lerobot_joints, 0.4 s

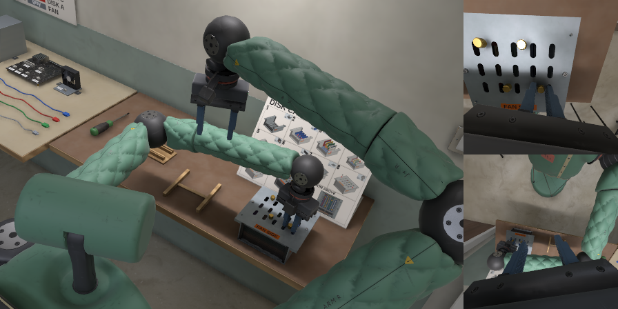R joints 150 31 -96 112 -34 95 -128, 430 -4 482, 0 0 -100, -47 88 0, 54. L joints 92 14 -81 101 93 -99 -100, 669 -157 95, 0 0 -100, -14 -99 0, 20. Torso joints 508. Base. Camera -243 -410 1034, 70 37 -61, 55 -82 13
{"right_j1.pos": 149.9, "right_j2.pos": 30.7, "right_j3.pos": -96.3, "right_j4.pos": 112.0, "right_j5.pos": -33.7, "right_j6.pos": 94.7, "right_j7.pos": -127.5, "right_grip.pos": 49, "left_j1.pos": 91.5, "left_j2.pos": 13.6, "left_j3.pos": -80.7, "left_j4.pos": 101.2, "left_j5.pos": 92.8, "left_j6.pos": -99.4, "left_j7.pos": -100.5, "left_grip.pos": 18, "t1.pos": 508.0, "forward.pos": 0.0, "left.pos": 0.0, "turn_left.pos": 0.0}

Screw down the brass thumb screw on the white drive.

{"right_j1.pos": 150.0, "right_j2.pos": 30.6, "right_j3.pos": -96.2, "right_j4.pos": 111.7, "right_j5.pos": -33.6, "right_j6.pos": 94.9, "right_j7.pos": -127.6, "right_grip.pos": 49, "left_j1.pos": 93.2, "left_j2.pos": 13.8, "left_j3.pos": -82.2, "left_j4.pos": 101.2, "left_j5.pos": 94.1, "left_j6.pos": -97.7, "left_j7.pos": -49.5, "left_grip.pos": 18, "t1.pos": 505.5, "forward.pos": 0.0, "left.pos": 0.0, "turn_left.pos": 0.0}
